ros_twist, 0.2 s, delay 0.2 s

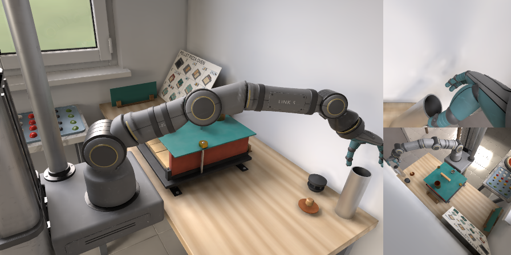R 672 -329 193, 15 -13 -98, 75 -63 20, 67, tips 13 -1 104, 18 79 105, 3 79 105. Base. Camera -42 -590 601, 45 75 -48, 87 -50 4

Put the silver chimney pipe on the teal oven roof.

twist: {linear: {x: 0.001, y: 0.005, z: 0.002}, angular: {x: 0.00, y: 0.00, z: 0.00}}
gripper: {position: 0.067}
thumb: {thumb_x: 0.000, thumb_y: 0.000, thumb_z: 0.000}
index: {index_x: 0.000, index_y: 0.000, index_z: 0.000}
middle: {middle_x: 0.000, middle_y: 0.000, middle_z: 0.000}
cmd_vel: {linear: {x: 0.000, y: 0.000}, angular: {z: 0.00}}
